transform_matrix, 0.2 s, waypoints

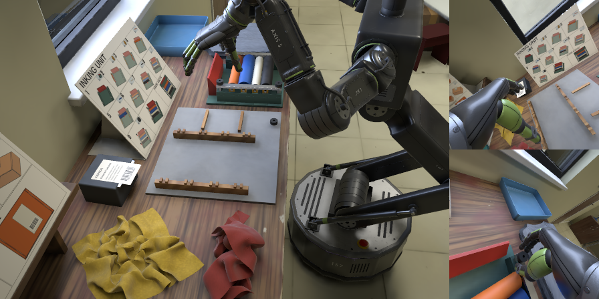R 563 -57 93, 1 -1 -100, 81 -59 1, 31, tips 15 24 124, 24 69 125, 6 70 126, -10 42 58, -22 41 52. L 401 446 329, 1 0 -100, -97 -25 -1, 96, tips 15 12 123, 21 -106 124, 4 -106 125, -13 -107 122, -28 -104 102. Base. Camera 54 1219 829, 29 -68 -67, -93 -36 -5
right matrix: 0.591 0.807 0.006 0.563 0.807 -0.591 -0.008 -0.057 -0.003 0.010 -1.000 0.093; gripper: 0.031; thumb: 0.015 0.024 0.124; index: 0.024 0.069 0.125; middle: 0.006 0.070 0.126; ring: -0.010 0.042 0.058; little: -0.022 0.041 0.052
left matrix: 0.251 -0.968 0.006 0.401 -0.968 -0.251 0.003 0.446 -0.001 -0.007 -1.000 0.329; gripper: 0.096; thumb: 0.015 0.012 0.123; index: 0.021 -0.106 0.124; middle: 0.004 -0.106 0.125; ring: -0.013 -0.107 0.122; little: -0.028 -0.104 0.102
base: 0.000 0.000 0.000

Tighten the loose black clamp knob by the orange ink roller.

right matrix: 0.179 0.984 0.004 0.563 0.984 -0.179 -0.002 -0.058 -0.002 0.004 -1.000 0.092; gripper: 0.032; thumb: 0.015 0.023 0.124; index: 0.024 0.070 0.125; middle: 0.007 0.070 0.126; ring: -0.010 0.041 0.064; little: -0.021 0.040 0.056
left matrix: 0.251 -0.968 0.006 0.401 -0.968 -0.251 0.004 0.447 -0.002 -0.007 -1.000 0.329
base: 0.000 0.000 -0.001
